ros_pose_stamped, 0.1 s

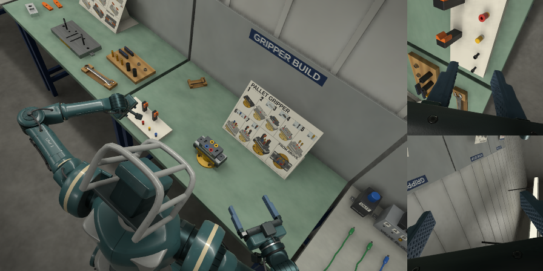R 216 -277 423, 67 74 -7, -73 67 8, 110. L 500 373 165, 50 16 -85, -84 34 -43, 43. Base. Camera -185 -212 1253, 55 17 -82, 44 -89 11
right_pose: {position: {x: 0.2156, y: -0.2769, z: 0.4234}, orientation: {x: -0.270, y: 0.680, z: 0.300, w: 0.613}}
right_gripper: {position: 0.1100}
left_pose: {position: {x: 0.4996, y: 0.3732, z: 0.1651}, orientation: {x: -0.568, y: 0.777, z: -0.086, w: 0.260}}
left_gripper: {position: 0.0432}
base: {forward: 0.0000, left: 0.0000, turn_left: 0.000}

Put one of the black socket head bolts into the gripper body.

right_pose: {position: {x: 0.2163, y: -0.2770, z: 0.4232}, orientation: {x: -0.270, y: 0.680, z: 0.300, w: 0.612}}
left_pose: {position: {x: 0.5377, y: 0.3954, z: 0.1478}, orientation: {x: -0.578, y: 0.797, z: -0.053, w: 0.168}}
left_gripper: {position: 0.0237}
base: {forward: 0.0001, left: 0.0000, turn_left: 0.000}
